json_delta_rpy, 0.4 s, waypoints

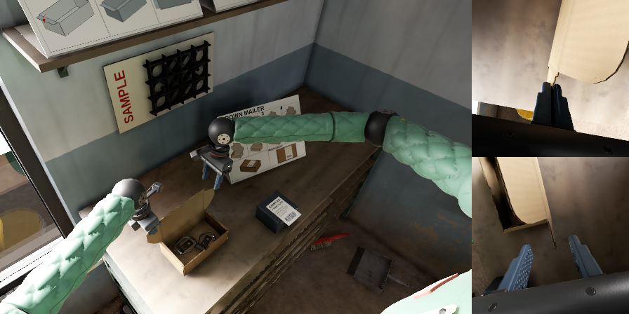R 794 -55 214, -1 19 -98, 99 15 2, 50. L 756 188 165, 2 -20 -98, -99 -16 1, 2. Base. Camera 199 342 1026, 55 -46 -69, -59 -81 7

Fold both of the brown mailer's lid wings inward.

{"right": {"position": {"x": 4.2, "y": -7.5, "z": -4.1}, "rotation": {"roll": 0.6, "pitch": 2.5, "yaw": 0.3}}, "left": {"position": {"x": -0.4, "y": 0.3, "z": -0.7}, "rotation": {"roll": -0.2, "pitch": 0.2, "yaw": -0.1}, "grip": 0.00}, "base": {"forward": -0.1, "left": 0.0, "turn_left": 0.0}}
